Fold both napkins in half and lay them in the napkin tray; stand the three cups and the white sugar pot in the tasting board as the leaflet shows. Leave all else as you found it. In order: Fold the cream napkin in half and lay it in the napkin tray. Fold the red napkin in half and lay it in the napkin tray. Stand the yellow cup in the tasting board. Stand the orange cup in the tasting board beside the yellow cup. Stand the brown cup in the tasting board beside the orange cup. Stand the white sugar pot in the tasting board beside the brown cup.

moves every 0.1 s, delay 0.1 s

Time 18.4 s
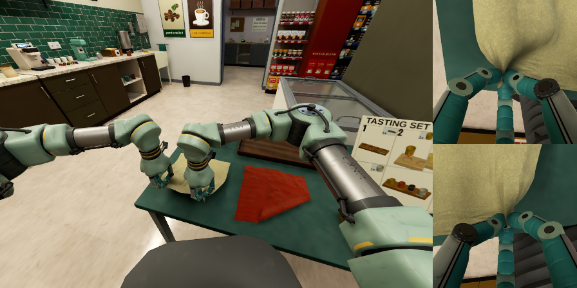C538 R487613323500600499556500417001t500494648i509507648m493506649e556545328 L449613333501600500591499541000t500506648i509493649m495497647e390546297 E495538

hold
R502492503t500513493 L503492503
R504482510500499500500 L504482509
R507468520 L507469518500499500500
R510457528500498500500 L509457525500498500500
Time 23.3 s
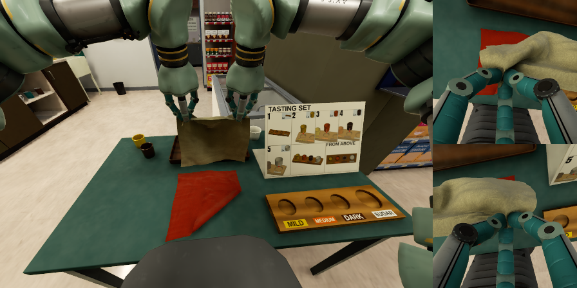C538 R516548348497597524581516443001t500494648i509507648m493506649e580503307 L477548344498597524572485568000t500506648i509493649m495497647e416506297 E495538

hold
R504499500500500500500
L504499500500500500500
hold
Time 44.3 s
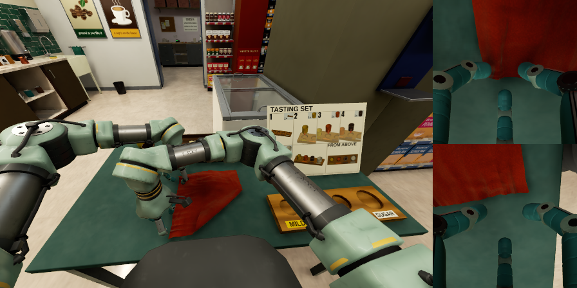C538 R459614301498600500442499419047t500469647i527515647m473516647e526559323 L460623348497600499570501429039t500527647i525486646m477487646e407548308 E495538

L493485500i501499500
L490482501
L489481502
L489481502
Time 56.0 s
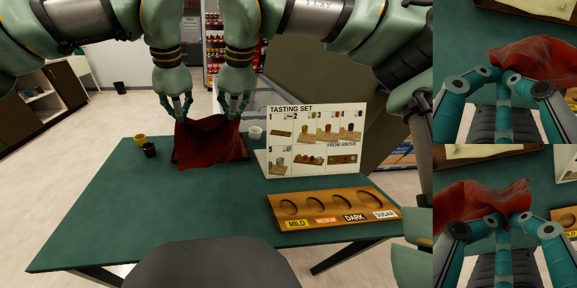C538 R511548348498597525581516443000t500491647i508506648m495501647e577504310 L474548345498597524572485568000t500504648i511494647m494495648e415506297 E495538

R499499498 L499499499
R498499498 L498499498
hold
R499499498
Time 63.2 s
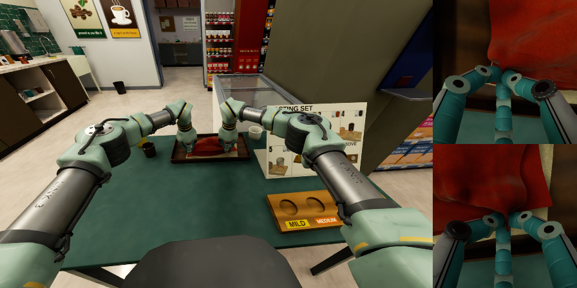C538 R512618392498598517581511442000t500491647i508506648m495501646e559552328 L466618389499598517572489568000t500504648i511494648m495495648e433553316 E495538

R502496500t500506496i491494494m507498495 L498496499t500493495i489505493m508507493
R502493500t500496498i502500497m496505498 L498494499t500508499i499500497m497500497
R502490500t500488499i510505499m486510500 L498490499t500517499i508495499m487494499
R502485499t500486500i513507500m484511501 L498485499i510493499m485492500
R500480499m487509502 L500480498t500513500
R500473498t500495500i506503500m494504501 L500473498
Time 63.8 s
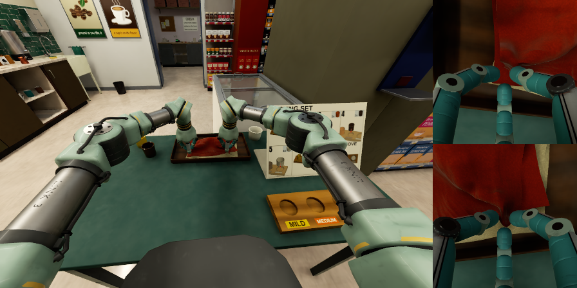C538 R513616392499598517581511442020t500481646i515509646m485508646e559551328 L465616389499598518572489568019t500518647i516491646m486491646e433552316 E495538

R500468497t500499500i502501500 L499468497t500503500
R500465494500501500500 L496465494500498500500
R501466487499502500500 L491468487500496500500e487486497
R503471471499506500500 L480475474500492499500
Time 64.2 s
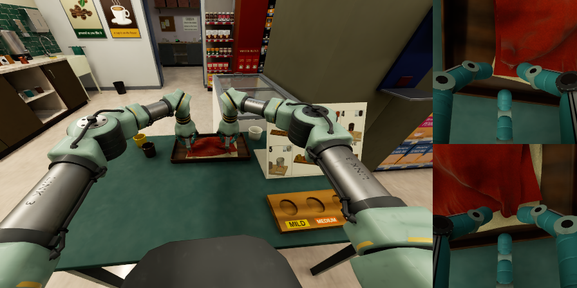C538 R513608392499598518581511442032t500476647i521512647m479512647e560545327 L465608389499598518572489569032t500524647i521488646m479488646e432547315 E495538

R505476454498510501500e533486494 L469484460499487499500
R506480440498513501500 L459490449499484499500
R507483431497515501500 L454495442499481499500
R508484427497516500500 L452497439499481499500
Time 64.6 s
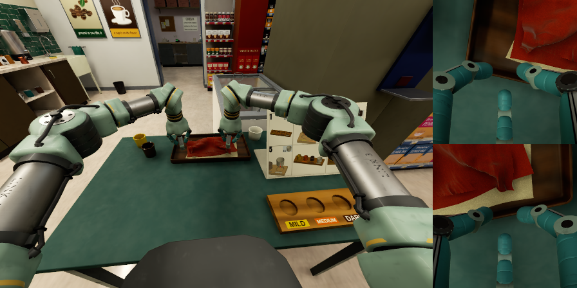C538 R514600381500599516576511435032t500476647i521512647m479512647e569540325 L457602379497599517564489576032t500524647i521488646m479488646e417543311 E495538

R509485426496516500500 L451498438499480499500
R512485426496517500500 L452498438498480499500
R516485427496517501500 L452498438498480499500
R522485430496518501500 L452498438498480499500
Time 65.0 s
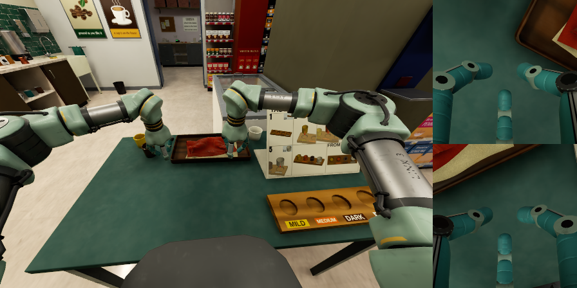C538 R517596359502599513564509423032t500476647i521512647m479512647e581536322 L442602361495599516546488588032t500524647i521488646m479488646e396542301 E495538

R529485432496518501500 L452498438498480499500
R536484436496518501500 L451498438498480499500
R543484440496518501500 L451499438498480499500
R550484447496518502500 L452499439499480499500
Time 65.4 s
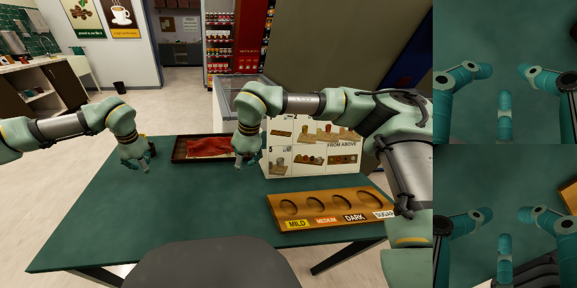C538 R525591338503599510548507413032t500476647i521512647m479512647e592534318 L427601342493599513526489596032t500524647i521488646m479488646e380543287 E495538

R556485452496518502500 L452499439498480499500
R561485458496518502500 L452498439498480499500
R564486462496517501500 L452498439498480499500
R566486465497517501500 L452498439499480499500
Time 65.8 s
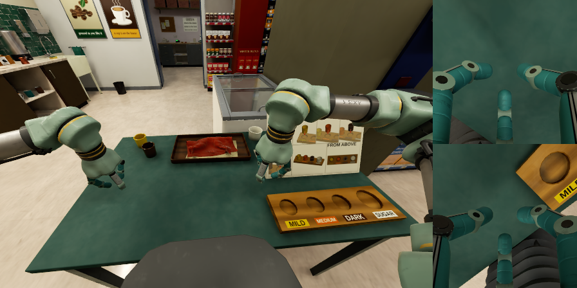C538 R544586322502600505528504404032t500476647i521512647m479512647e614534304 L410601321492599510502490599032t500524647i521488646m479488646e364545263 E495538

R566486467497516501500 L452498439499480500500
R563487469497515502500 L452499438498480500500
R558488471497514502500 L452499438498480499500
R548490476498512501500 L452499439498480499500
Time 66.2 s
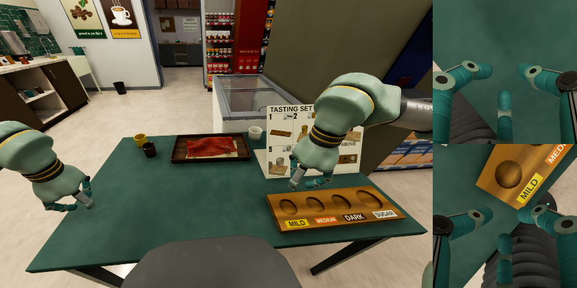C538 R564582313501600502511502401032t500476647i521512647m479512647e630537286 L395601303491599507481491598032t500524647i521488646m479488646e357549240 E495538

R536492482498509500500 L451499439499480499500
R522495489 L451499439499480499500
L451499439499480499500
R504498498500501500500 L451498439500480499500e511522426
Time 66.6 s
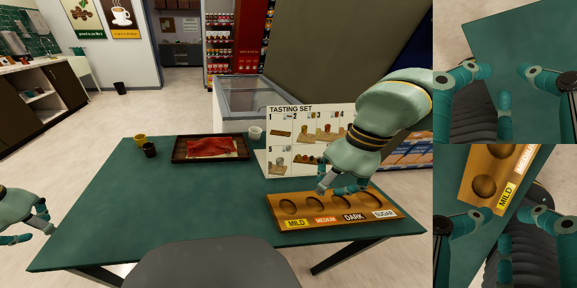C538 R574580308500600500502500400032t500476647i521512647m479512647e635539278 L382601286491600505463492593032t500524647i521488646m479488646e355554222 E495538

L451498439500480499500e516520431
R501499499 L452498439500480499500
L452498438500480499500
L452499438500480499500e524500441
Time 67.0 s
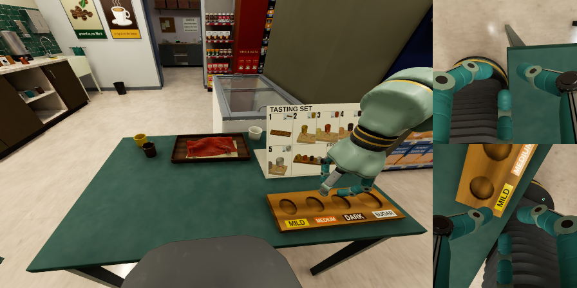C538 R575580307500600500501500400032t500476647i521512647m479512647e636539277 L367601268492600503444493583032t500524647i521488646m479488646e360561199 E495538

L452499438500480500500
L452498438500480500500
L451497439500480500500
L451497439500480499500
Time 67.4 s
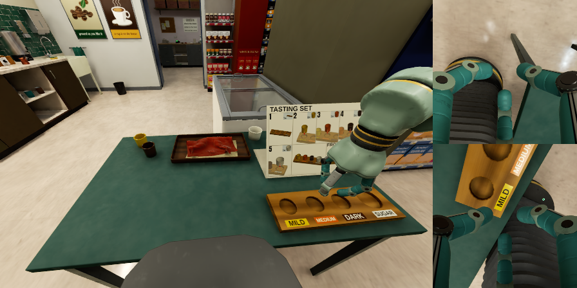C538 R575580308500600500501500400032t500476647i521512647m479512647e636539277 L353601249493600502428494569032t500524647i521488646m479488646e368560181 E495538

L451498439500480499500e520495471
L451498438500480499500e518496475
L451498438500480500500e514497482
L452499438500480500500
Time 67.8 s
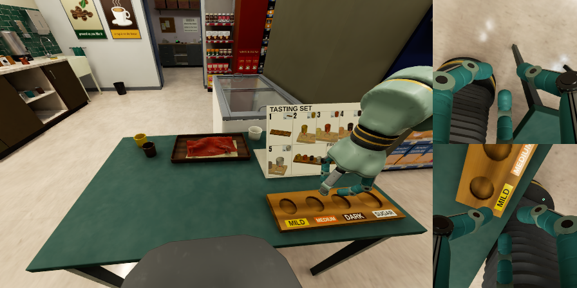C538 R575580308500600500501500400032t500476647i521512647m479512647e636539277 L335600228495600501413495549032t500524647i521488646m479488646e376559169 E495538

L452498438500480499500
L452499438500480499500
L452499438500480499500
L452498439500480500500e493492507
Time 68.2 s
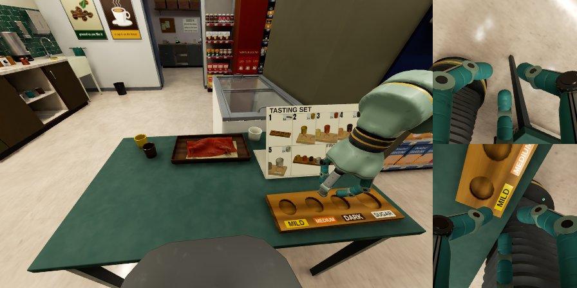C538 R575581308500600500501500400032t500476647i521512647m479512647e636540277 L322601211496600500405496532032t500524647i521488646m479488646e377558168 E495538

L452498439500480500500e488492515
L454498442500481500500
L457498446500482500500
L465498455500485500500
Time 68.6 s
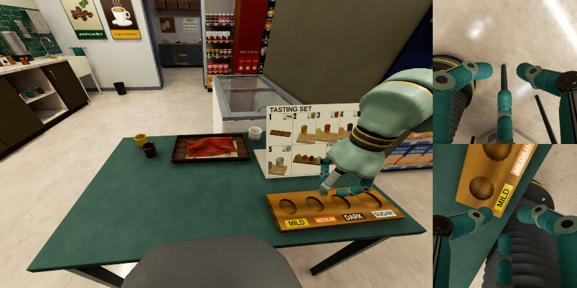C538 R575580308500600500501500400032t500476647i521512647m479512647e636539277 L307601193497600500401497512032t500524647i521488646m479488646e375554171 E495538

L474498466500489500500
L485498479
hold
L497498496
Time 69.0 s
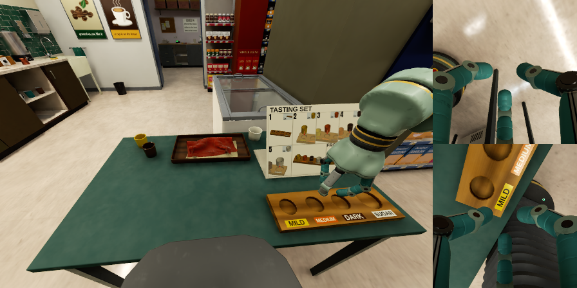C538 R576580308500600500501500400032t500476647i521512647m479512647e636539277 L298601180498600500400498498032t500524647i521488646m479488646e369551180 E495538

hold
hold
hold
hold
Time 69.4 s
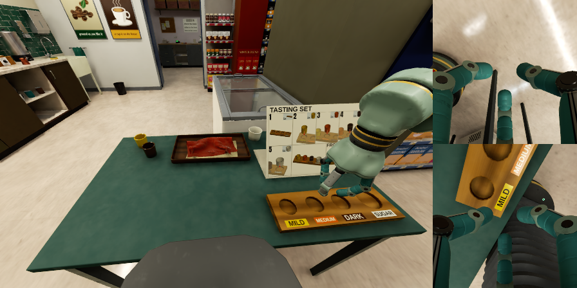C538 R575580308500600500501500400032t500476647i521512647m479512647e636539277 L297600180498600500400498497032t500524647i521488646m479488646e368550181 E495538

hold
R502499499 L502499500
R503499500
hold
L502498499500499500500
hold
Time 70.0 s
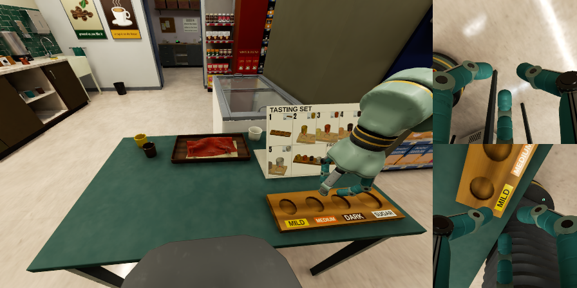C538 R576580308500600500501500400032t500476647i521512647m479512647e636539277 L297601180498600500400498497032t500524647i521488646m479488646e368550181 E495538

R501500499
hold
hold
R494502507501501500500
R486505517502502500500
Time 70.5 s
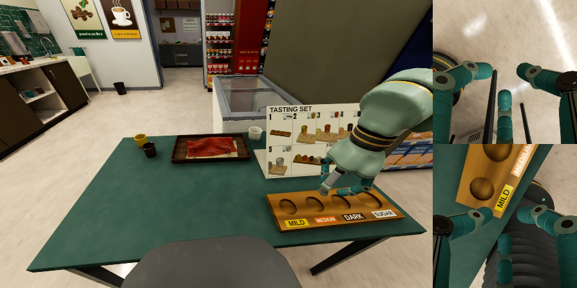C538 R576580308500600500501500400032t500476647i521512647m479512647e636539277 L298600180498600500400498496032t500524647i521488646m479488646e368550180 E495538

R475510532503503499500
R467513543504504499500
R460516551505504499500
R457518555506505499500
